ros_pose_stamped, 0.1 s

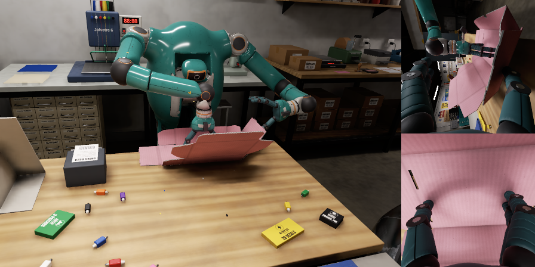R 421 -25 16, 1 0 -100, 5 100 0, 126, tips 0 -75 145, 12 73 146, -12 74 147. L 419 185 148, -1 -98 -19, 0 19 -98, 126, tips 0 74 145, 12 -74 147, -12 -74 147. Base. Camera 1390 -321 564, -87 26 -43, 26 96 5
right_pose: {position: {x: 0.4207, y: -0.0255, z: 0.0161}, orientation: {x: 0.025, y: 1.000, z: 0.002, w: 0.005}}
right_gripper: {position: 0.1261}
right_thumb: {thumb_x: 0.0000, thumb_y: -0.0752, thumb_z: 0.1454}
right_index: {index_x: 0.0115, index_y: 0.0734, index_z: 0.1462}
right_middle: {middle_x: -0.0115, middle_y: 0.0742, middle_z: 0.1468}
left_pose: {position: {x: 0.4188, y: 0.1853, z: 0.1478}, orientation: {x: -0.004, y: -0.770, z: 0.638, w: 0.002}}
left_gripper: {position: 0.1261}
left_thumb: {thumb_x: 0.0000, thumb_y: 0.0739, thumb_z: 0.1454}
left_index: {index_x: 0.0115, index_y: -0.0740, index_z: 0.1466}
left_middle: {middle_x: -0.0115, middle_y: -0.0740, middle_z: 0.1466}
base: {forward: 0.0000, left: 0.0000, turn_left: 0.000}

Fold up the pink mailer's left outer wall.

right_pose: {position: {x: 0.4195, y: -0.0267, z: 0.0043}, orientation: {x: 0.022, y: 1.000, z: 0.002, w: 0.003}}
right_gripper: {position: 0.1169}
right_thumb: {thumb_x: 0.0000, thumb_y: -0.0625, thumb_z: 0.1493}
right_index: {index_x: 0.0115, index_y: 0.0654, index_z: 0.1502}
right_middle: {middle_x: -0.0115, middle_y: 0.0704, middle_z: 0.1480}
left_pose: {position: {x: 0.4217, y: 0.1553, z: 0.1488}, orientation: {x: -0.009, y: -0.769, z: 0.639, w: 0.006}}
left_thumb: {thumb_x: 0.0000, thumb_y: 0.0717, thumb_z: 0.1461}
left_index: {index_x: 0.0115, index_y: -0.0741, index_z: 0.1465}
left_middle: {middle_x: -0.0115, middle_y: -0.0741, middle_z: 0.1465}
base: {forward: -0.0001, left: 0.0000, turn_left: 0.000}
